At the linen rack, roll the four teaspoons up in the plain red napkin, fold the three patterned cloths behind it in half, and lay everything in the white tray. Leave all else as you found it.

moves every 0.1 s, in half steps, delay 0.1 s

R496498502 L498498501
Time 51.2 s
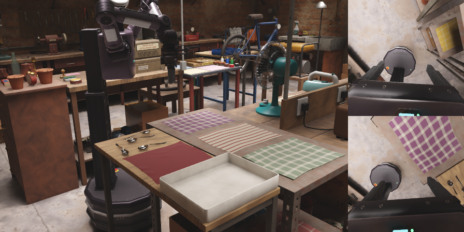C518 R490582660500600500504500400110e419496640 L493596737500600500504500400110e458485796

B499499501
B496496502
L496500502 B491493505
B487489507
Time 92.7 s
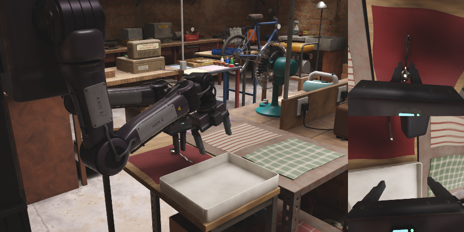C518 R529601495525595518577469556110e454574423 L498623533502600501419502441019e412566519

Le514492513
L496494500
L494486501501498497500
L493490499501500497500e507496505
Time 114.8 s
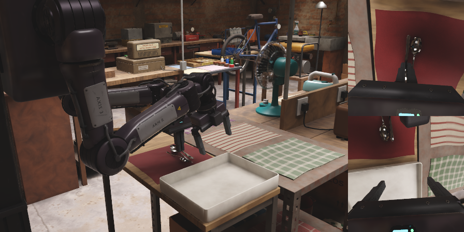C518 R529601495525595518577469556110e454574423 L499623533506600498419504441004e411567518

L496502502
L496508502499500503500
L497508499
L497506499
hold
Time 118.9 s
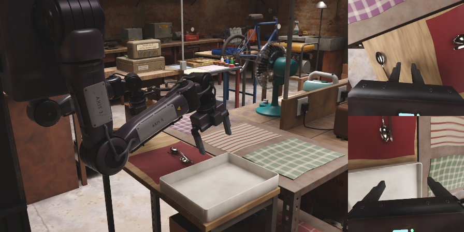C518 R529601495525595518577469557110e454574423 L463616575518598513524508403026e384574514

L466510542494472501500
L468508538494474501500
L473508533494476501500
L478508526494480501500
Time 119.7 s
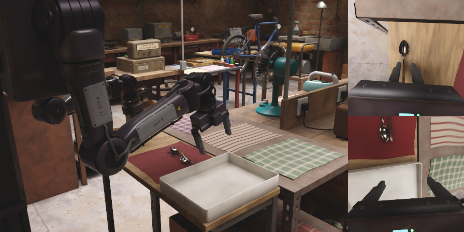C518 R529601495525595518577469557110e454574423 L453621589511599508555501416026e388573516

L495514503496494505500
L496514502497496506500
L498516501497496506500
L498516501496498505500
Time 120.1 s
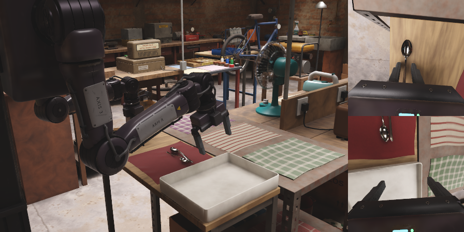C518 R529601495525595518577469557110e454574423 L452625590507600505558500419026e389573519

L500508500497500504500
hold
L499498498500500500500
hold
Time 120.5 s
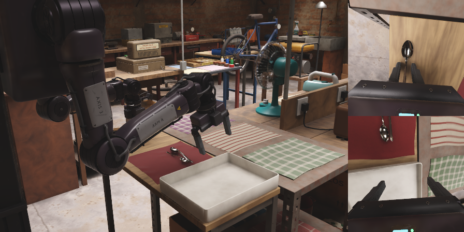C518 R529601496525595518577469557110e454574423 L452626590504600504559500419026e390573521

L498498496500500500493
hold
L499500498
hold
hold
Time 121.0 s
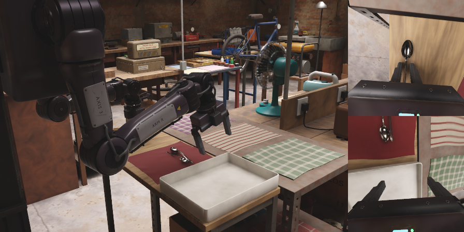C518 R529601495525595518577469557110e454574423 L452627590504600503559500419019e390573521

hold
L499498498500500500493
hold
L499498498500500500496
hold
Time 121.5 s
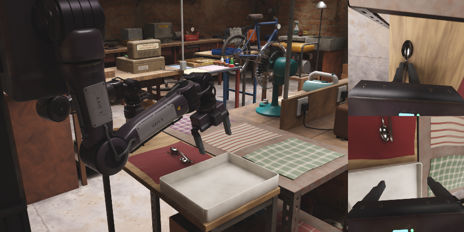C518 R529601495525595518577469557110e454574423 L452627590504600503559500419012e390573521

L499498498500500500493
hold
hold
hold
L499488498503502494500
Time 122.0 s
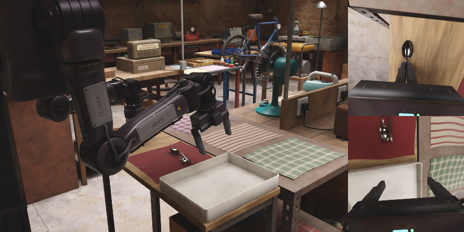C518 R529601495525595518577469557110e454574423 L452627590504600503559500419005e390573521

L499476498508506489500
L500474496509508488500
L501476493510508490500
L502478492508510493500
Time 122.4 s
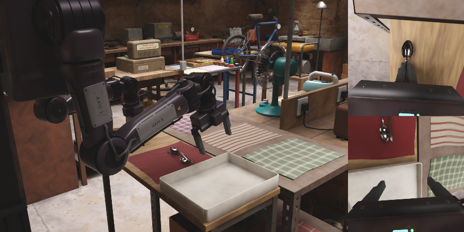C518 R529601495525595518577469557110e454574423 L452623590511599508556500417005e388573517

L503482494506512494500
L507486492506512494500
L508488486505514497500
L511490478506516499500
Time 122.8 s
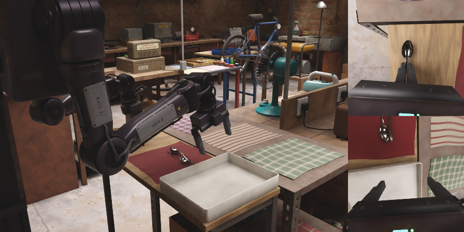C518 R529601495525595518577469557110e454574423 L454619588516598512549502413005e387574514

L515490473506518499500
L520490466506520499500
L524490461506522499500
L527492458506524499500
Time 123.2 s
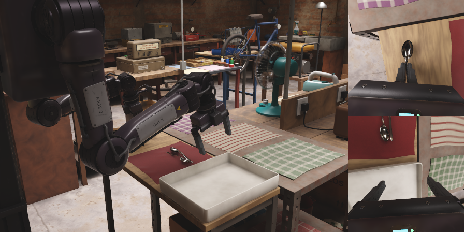C518 R529601495525595518577469557110e454574423 L457617583519597514536506407005e384574512

L529492457506524499500
L529492454505524502500
L530494451505526502500
L532494450507526501500
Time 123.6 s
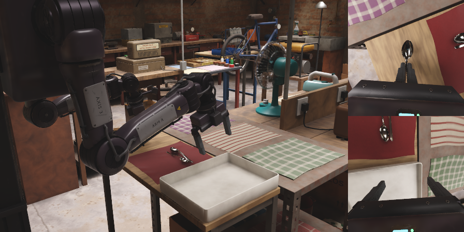C518 R529601495525595518577469557110e454574423 L464616573521597515518511402005e382574512

L532494450507526501500
L530494451505526502500
L531496453505526502500
L528498455506526503500
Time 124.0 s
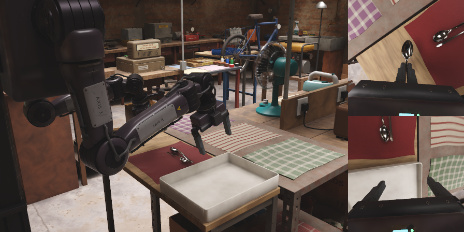C518 R529601495525595518577469557110e454574423 L471615563523596515498516401005e380574515

L525498459506526503500
L526496460504526503500
L526498460505526504500
L527500458505528504500
